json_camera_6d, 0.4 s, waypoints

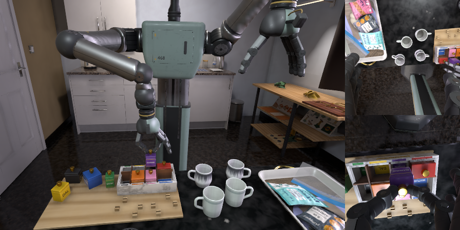R -91 143 805, 4 93 36, 99 -8 10, 11, tips 0 -15 145, 23 79 144, 0 14 146, -23 78 145. L 274 -129 548, -2 93 36, -100 -4 3, 126, tips 0 76 145, 23 -74 147, 0 -74 147, -23 -74 147. Base. Camera 1322, 2 -93 -35
{"right": {"position": [-0.091, 0.143, 0.805], "rotation": [-0.122, -0.350, 0.929, 0.992, -0.082, 0.100], "gripper": 0.011, "thumb": [0.000, -0.015, 0.145], "index": [0.023, 0.079, 0.144], "middle": [0.000, 0.014, 0.146], "ring": [-0.023, 0.078, 0.145]}, "left": {"position": [0.274, -0.129, 0.548], "rotation": [-0.042, 0.355, -0.934, -0.999, -0.037, 0.030], "gripper": 0.126, "thumb": [0.000, 0.076, 0.145], "index": [0.023, -0.074, 0.147], "middle": [0.000, -0.074, 0.147], "ring": [-0.023, -0.074, 0.147]}, "base": [0.000, 0.000, 0.000]}

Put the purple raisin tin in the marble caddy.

{"right": {"position": [-0.091, 0.146, 0.808], "rotation": [-0.121, -0.353, 0.928, 0.992, -0.077, 0.100], "gripper": 0.000, "thumb": [0.000, -0.004, 0.140], "index": [0.023, 0.078, 0.145], "middle": [0.000, -0.003, 0.139], "ring": [-0.023, 0.078, 0.145]}, "left": {"position": [0.274, -0.129, 0.548], "rotation": [-0.042, 0.355, -0.934, -0.999, -0.038, 0.030], "gripper": 0.126, "thumb": [0.000, 0.076, 0.145], "index": [0.023, -0.074, 0.147], "middle": [0.000, -0.074, 0.147], "ring": [-0.023, -0.074, 0.147]}, "base": [0.000, 0.000, 0.000]}
